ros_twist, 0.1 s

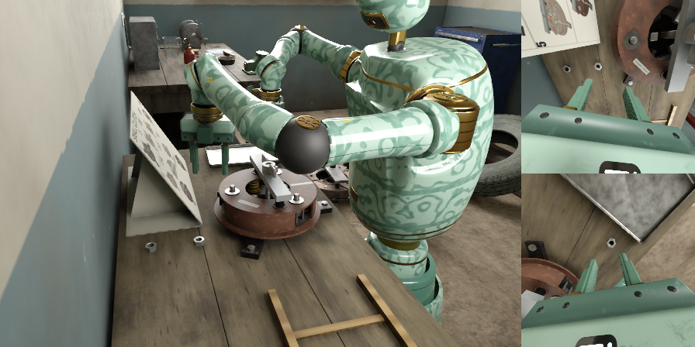R 363 -273 132, 0 -1 -100, -55 -84 1, 40. L 548 104 198, 0 0 -100, -98 18 0, 56. Base. Camera 530 916 582, -11 -89 -44, -99 11 2

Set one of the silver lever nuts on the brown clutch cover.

right_twist: {linear: {x: -0.017, y: -0.030, z: -0.199}, angular: {x: -0.02, y: 0.00, z: 0.38}}
right_gripper: {position: 0.040}
left_twist: {linear: {x: 0.000, y: 0.000, z: 0.000}, angular: {x: 0.00, y: 0.00, z: 0.00}}
left_gripper: {position: 0.056}
cmd_vel: {linear: {x: 0.000, y: 0.000}, angular: {z: 0.00}}
